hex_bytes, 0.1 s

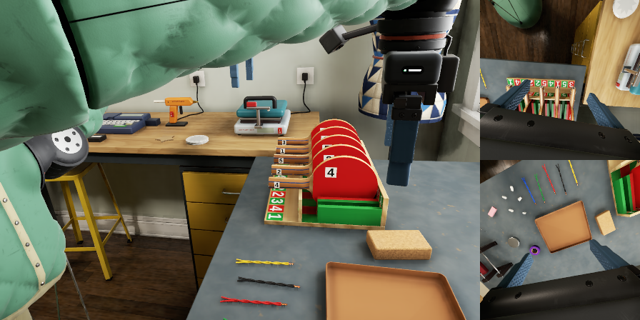R 180 158 368, 0 100 0, 36 0 93, 110. L -1 159 985, 0 100 0, 36 0 93, 110. Camera 465, -2 39 92, 100 6 0

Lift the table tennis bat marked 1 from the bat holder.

8008027FD7FF8018010008007FF7FA80080080112A
